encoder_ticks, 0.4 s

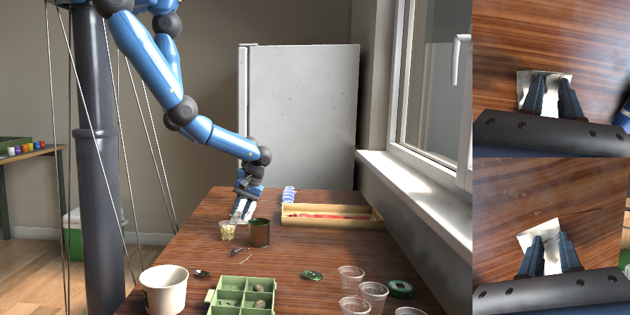R joints -32 25 41 11 -84 -61, 394 32 782, -36 0 -93, -93 0 36, 26. L joints 13 -2 79 0 -77 -103, 395 286 769, 0 0 -100, 100 0 0, 25. Torso joints 802. Base. Camera 619 -1282 1215, -17 97 -17, 98 17 0
1682,2338,2509,2175,1092,1357,26,2191,2021,2947,2048,1175,879,25,802,0,0,2048

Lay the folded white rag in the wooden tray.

1666,2270,2660,2144,1066,1389,26,2190,2020,2973,2048,1151,881,25,802,0,0,2048
